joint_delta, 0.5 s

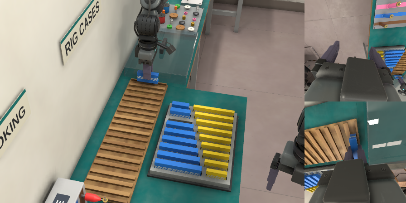R joints -54 5 25 101 -35 -46 89, 21 -396 57, 0 0 -100, -96 -27 0, 17. L joints 3 0 -5 99 -1 -102 6, 449 209 228, 0 0 -100, 0 -100 0, 94. Torso joints 685. Base. Camera 1081 187 953, -67 -36 -65, -48 88 1

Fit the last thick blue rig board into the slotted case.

R491470450609518405530483 L500500500500500501500500 B500500500
